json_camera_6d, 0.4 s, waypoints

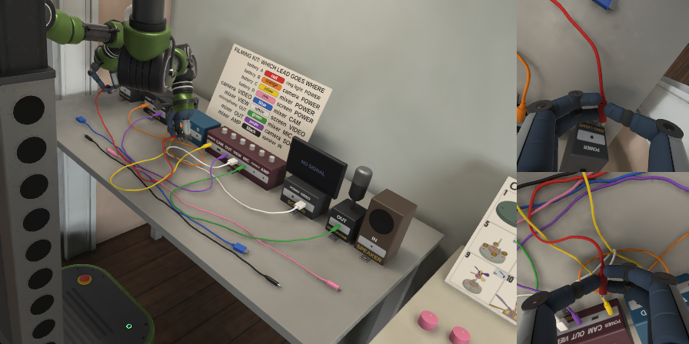R -241 -99 1408, -22 81 54, -50 -57 66, 4, tips 0 -11 127, 12 9 130, -12 10 130. L -529 -282 1626, -26 78 57, -90 -41 16, 3, tips 0 10 126, 12 -10 130, -12 -11 130. Base. Camera 742, 18 -85 -50
{"right": {"position": [-0.241, -0.099, 1.408], "rotation": [-0.841, 0.123, -0.527, -0.495, -0.567, 0.658], "gripper": 0.004, "thumb": [0.000, -0.011, 0.127], "index": [0.012, 0.009, 0.130], "middle": [-0.012, 0.010, 0.130]}, "left": {"position": [-0.529, -0.282, 1.626], "rotation": [-0.357, 0.467, -0.809, -0.897, -0.413, 0.157], "gripper": 0.003, "thumb": [0.000, 0.010, 0.126], "index": [0.012, -0.010, 0.130], "middle": [-0.012, -0.011, 0.130]}, "base": [0.000, 0.000, 0.000]}

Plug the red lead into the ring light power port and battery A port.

{"right": {"position": [-0.317, -0.155, 1.497], "rotation": [-0.707, 0.233, -0.668, -0.668, -0.532, 0.520], "gripper": 0.000, "thumb": [0.000, -0.002, 0.121], "index": [0.012, 0.001, 0.125], "middle": [-0.012, 0.001, 0.125]}, "left": {"position": [-0.531, -0.286, 1.678], "rotation": [-0.604, 0.354, -0.713, -0.753, -0.545, 0.368], "gripper": 0.000, "thumb": [0.000, 0.002, 0.121], "index": [0.012, -0.002, 0.125], "middle": [-0.012, -0.001, 0.125]}, "base": [0.000, 0.000, 0.000]}
